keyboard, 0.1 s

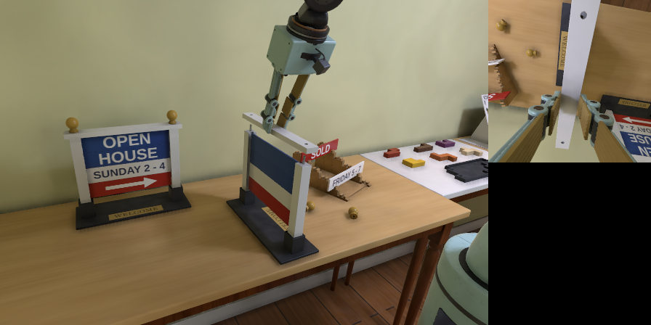R 93 239 829, -17 93 33, -89 0 -45, 33. Base. Camera 566, 2 40 92, 100 -4 0

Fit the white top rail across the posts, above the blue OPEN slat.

> f4 w1 x33
